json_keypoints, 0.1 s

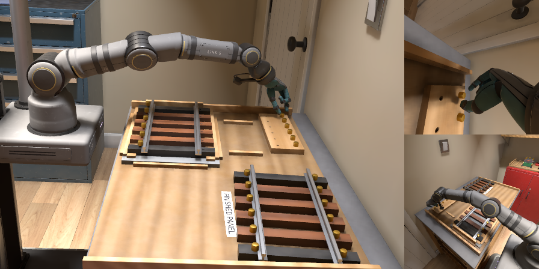R 746 84 57, 31 -33 -89, 73 68 0, 16, tips 12 19 104, 13 59 105, 6 36 62. Base. Camera 421 -1274 578, 5 91 -41, 100 -3 6
{"arm": {"points": [708.8, 123.7, 163.5, 732.8, 71.7, 56.6, 759.1, 95.9, 56.6], "thumb": [11.9, 19.5, 104.0], "index": [12.8, 59.4, 105.1], "middle": [5.6, 36.3, 61.8]}, "base": [0.0, 0.0, 0.000]}

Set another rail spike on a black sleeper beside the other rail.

{"arm": {"points": [708.3, 122.7, 163.8, 732.3, 70.7, 56.8, 758.6, 95.0, 56.9], "thumb": [12.1, 19.2, 104.1], "index": [12.8, 59.2, 105.1], "middle": [5.6, 36.4, 62.0]}, "base": [0.0, 0.1, 0.000]}
